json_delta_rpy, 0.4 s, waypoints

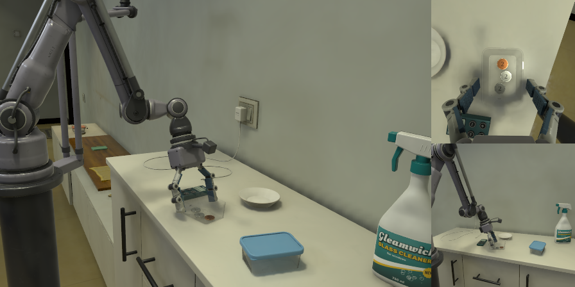R 370 150 26, 31 -18 -93, -47 -88 1, 92. Camera 657 -670 407, -28 93 -25, 96 29 3

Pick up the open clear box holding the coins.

{"arm": {"position": {"x": 0.1, "y": -0.9, "z": -1.7}, "rotation": {"roll": 0.0, "pitch": 0.1, "yaw": -0.1}, "grip": 0.61}}
